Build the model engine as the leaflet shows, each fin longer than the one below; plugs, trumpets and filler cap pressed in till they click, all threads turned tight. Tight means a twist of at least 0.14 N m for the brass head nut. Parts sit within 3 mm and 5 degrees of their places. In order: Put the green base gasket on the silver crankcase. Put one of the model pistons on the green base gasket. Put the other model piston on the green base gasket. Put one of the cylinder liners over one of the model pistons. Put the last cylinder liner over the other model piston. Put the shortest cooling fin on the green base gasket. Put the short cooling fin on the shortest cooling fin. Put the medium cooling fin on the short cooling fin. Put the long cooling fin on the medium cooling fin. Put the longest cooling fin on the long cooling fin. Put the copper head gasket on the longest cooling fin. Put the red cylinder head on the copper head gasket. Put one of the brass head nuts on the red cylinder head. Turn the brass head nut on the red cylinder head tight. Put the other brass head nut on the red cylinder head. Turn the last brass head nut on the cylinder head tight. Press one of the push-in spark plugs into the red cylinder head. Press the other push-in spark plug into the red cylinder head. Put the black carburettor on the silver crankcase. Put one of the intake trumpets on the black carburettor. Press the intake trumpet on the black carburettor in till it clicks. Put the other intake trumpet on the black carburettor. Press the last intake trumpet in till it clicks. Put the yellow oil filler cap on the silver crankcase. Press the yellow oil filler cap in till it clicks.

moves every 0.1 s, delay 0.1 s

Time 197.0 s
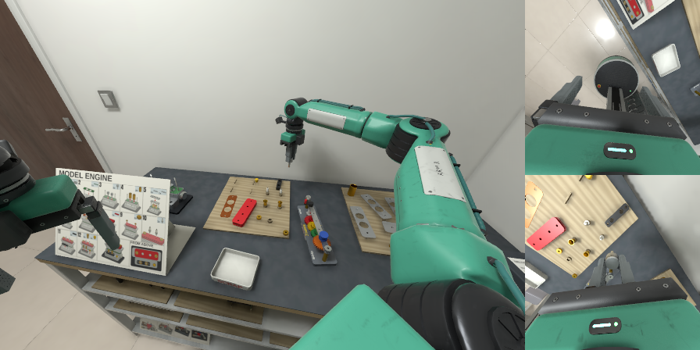C534 R532591420499600501567500574024e595540351 L428562286500600500584500554110e357524227 E468533

B530525561
B532528567
B534530571
B535530572
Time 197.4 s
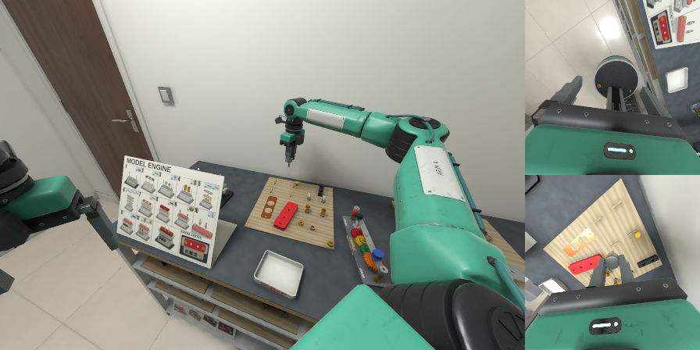C534 R532591420500600500567500574024e596540350 L428563285500600500584500554110e358524226 E468533

B533528570
B530526564
B527523556
B522518545
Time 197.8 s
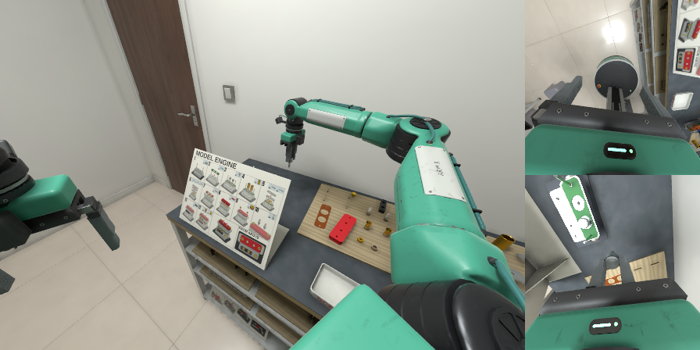C534 R533591420500600500567500574024e597540350 L429563285500600500584500554110e359524226 E468533

B516513533
B509507518
hold
hold
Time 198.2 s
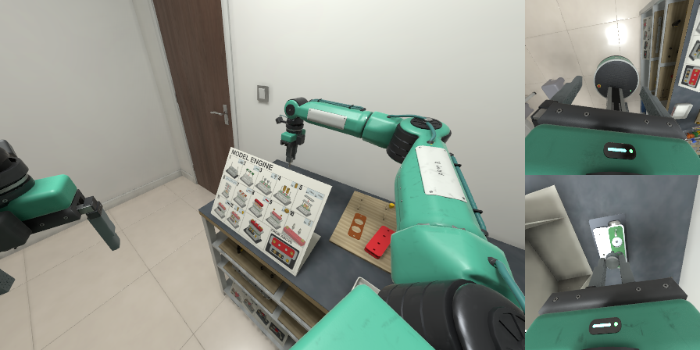C534 R533591420500600501567499574024e599540350 L429563285501600500584499554110e360524226 E468533

hold
hold
hold
hold
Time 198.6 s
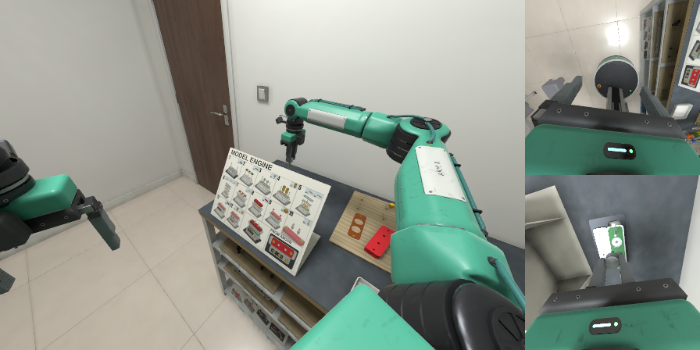C534 R532591420499600501567500574024e597540350 L428563286500600500584500554110e359524227 E468533

hold
hold
hold
hold
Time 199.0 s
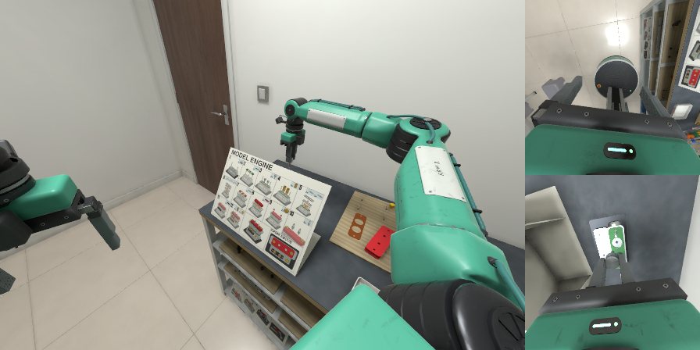C534 R533591420500600501567500574024e597540350 L428563286500600500584500554110e359524227 E468533

R502503498
R505508498500501500500
R505516498
R503524498
